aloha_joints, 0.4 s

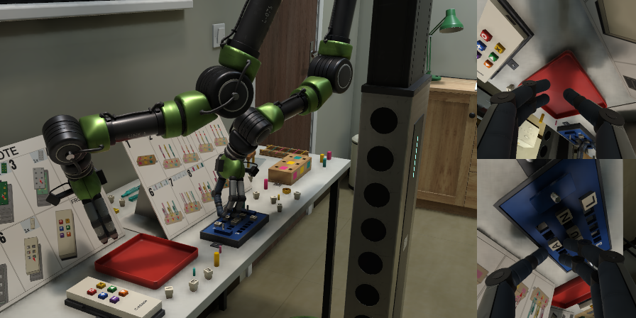R joints -75 7 74 -32 -73 -66, 240 233 41, -6 36 -93, -89 40 21, 17, tips 0 -20 145, 12 18 146, -12 10 146. L joints 53 19 66 29 -103 92, 353 550 92, -33 -10 -94, 70 -69 -17, 18, tips 0 18 146, 12 -17 147, -12 -17 147. Torso joints 762. Base. Camera -381 1338 604, 44 -84 -31, -88 -47 1
[0.934, 0.336, 1.146, 0.505, -1.796, 1.606, 0.14, 0.000, 0.018, 0.146, 0.012, -0.017, 0.147, -0.012, -0.017, 0.147, -1.306, 0.122, 1.289, -0.560, -1.275, -1.149, 0.13, 0.000, -0.020, 0.145, 0.012, 0.018, 0.146, -0.012, 0.010, 0.146, 0.762, 0.000, 0.000, 0.000]

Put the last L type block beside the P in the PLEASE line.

[0.933, 0.334, 1.150, 0.505, -1.798, 1.607, 0.14, 0.000, 0.019, 0.146, 0.012, -0.017, 0.146, -0.012, -0.017, 0.147, -1.251, -0.081, 1.634, -0.477, -1.242, -1.480, 0.15, 0.000, -0.018, 0.145, 0.012, 0.018, 0.147, -0.012, 0.017, 0.147, 0.762, 0.000, 0.000, 0.000]
